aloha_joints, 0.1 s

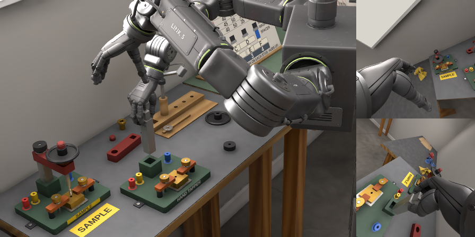R joints 96 30 -105 100 87 -40 8, 513 10 189, 0 0 -100, 44 90 0, 20, tips 12 24 104, 20 56 105, 4 56 105, -9 36 47, -18 35 42. L joints 165 68 -130 113 101 -81 40, 441 311 472, 0 0 -100, -100 0 0, 81, tips 13 10 103, 18 -89 104, 3 -90 105, -11 -90 102, -24 -88 86. Torso joints 800. Base. Camera 3 1350 1010, 26 -83 -50, -96 -26 -7
[2.878, 1.182, -2.267, 1.979, 1.758, -1.411, 0.700, 1.00, 0.013, 0.010, 0.103, 0.018, -0.089, 0.104, 0.003, -0.090, 0.105, -0.011, -0.090, 0.102, -0.024, -0.088, 0.086, 1.667, 0.522, -1.831, 1.745, 1.526, -0.706, 0.143, 0.25, 0.012, 0.024, 0.104, 0.020, 0.056, 0.105, 0.004, 0.056, 0.105, -0.009, 0.036, 0.047, -0.018, 0.035, 0.042, 0.800, 0.000, 0.000, 0.000]

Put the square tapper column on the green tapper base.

[2.880, 1.180, -2.264, 1.974, 1.763, -1.414, 0.697, 1.00, 0.013, 0.010, 0.103, 0.018, -0.089, 0.104, 0.003, -0.090, 0.105, -0.011, -0.090, 0.102, -0.024, -0.088, 0.086, 1.654, 0.476, -1.835, 1.709, 1.548, -0.693, 0.103, 0.07, 0.016, 0.056, 0.089, 0.018, 0.039, 0.099, 0.005, 0.040, 0.097, -0.009, 0.036, 0.047, -0.018, 0.035, 0.042, 0.798, 0.000, 0.000, 0.000]
